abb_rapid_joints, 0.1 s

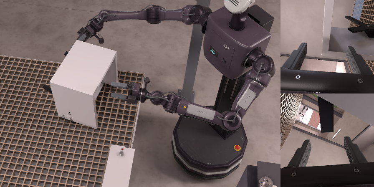R joints 33 57 -6 41 -45 48 88, 652 -576 201, 90 41 11, -31 44 84, 62. L joints 60 18 -60 81 -7 -10 148, 702 -126 308, 68 -73 4, 2 -3 -100, 75. Torso joints 750. Camera 1304 855 1812, -37 -47 -80, -80 59 2
T_ROB_R: MoveAbsJ [33.4,56.9,-5.6,41.0,-45.3,47.7,88.5], vmax, fine, tool0;
T_ROB_R: g_MoveTo 62.1;
T_ROB_L: MoveAbsJ [60.3,17.8,-59.5,81.2,-6.9,-9.6,148.2], vmax, fine, tool0;
T_ROB_L: g_MoveTo 75.0;
Set_torso [750.4];

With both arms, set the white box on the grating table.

T_ROB_L: MoveAbsJ [60.1,18.1,-59.4,81.5,-7.0,-9.5,148.3], vmax, fine, tool0;
